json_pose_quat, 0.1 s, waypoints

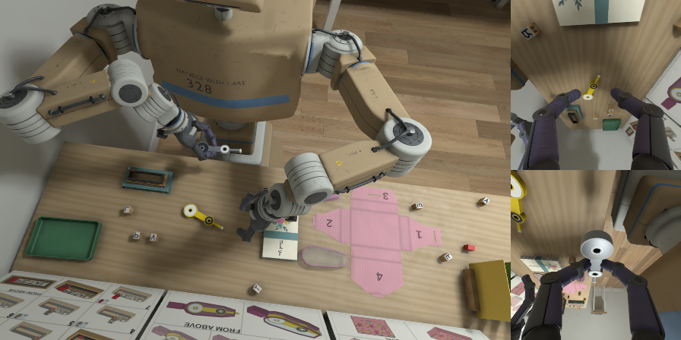R 228 -20 931, -3 47 -88, -100 -7 0, 12, tips 0 -15 145, 0 14 146. L 419 89 922, 0 -41 -91, 100 1 0, 45, tips 0 31 146, 0 -31 146. Base. Camera 594 113 1693, -38 -1 -92, -11 99 4
{"right": {"position": [0.228, -0.020, 0.931], "rotation": [0.164, -0.711, 0.661, 0.176], "gripper": 0.012, "thumb": [0.000, -0.015, 0.145], "index": [0.000, 0.014, 0.146]}, "left": {"position": [0.419, 0.089, 0.922], "rotation": [0.146, 0.687, 0.697, -0.147], "gripper": 0.045, "thumb": [0.000, 0.031, 0.146], "index": [0.000, -0.031, 0.146]}, "base": [0.000, 0.000, 0.000]}

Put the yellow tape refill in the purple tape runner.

{"right": {"gripper": 0.000, "thumb": [0.000, -0.002, 0.140], "index": [0.000, -0.006, 0.136]}, "left": {"position": [0.415, 0.038, 0.912], "rotation": [0.139, 0.736, 0.643, -0.159], "gripper": 0.034, "thumb": [0.000, 0.026, 0.146], "index": [0.000, -0.026, 0.146]}}
